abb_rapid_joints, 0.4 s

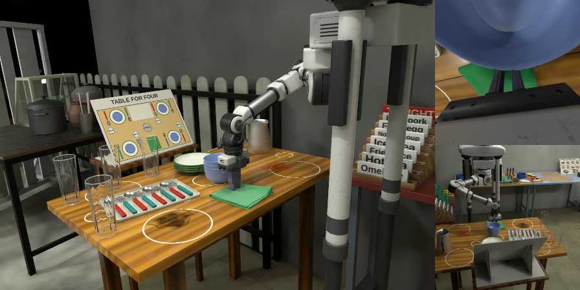R joints 53 94 -117 134 -107 68 82, 556 52 758, 1 -1 -100, 3 -100 1, 16. Torso joints 634. Base. Camera -232 838 1216, 71 -65 -27, -68 -73 -5
MoveAbsJ [53.4,94.0,-116.8,134.1,-106.9,68.5,81.6], vmax, fine, tool0;
g_MoveTo 15.7;
Set_torso [634.0];
Set_base [0.0,0.0,0.0];

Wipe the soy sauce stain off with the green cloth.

MoveAbsJ [33.1,86.9,-113.2,129.7,-107.9,74.6,98.2], vmax, fine, tool0;
g_MoveTo 15.8;
Set_base [-0.1,0.1,0.0];
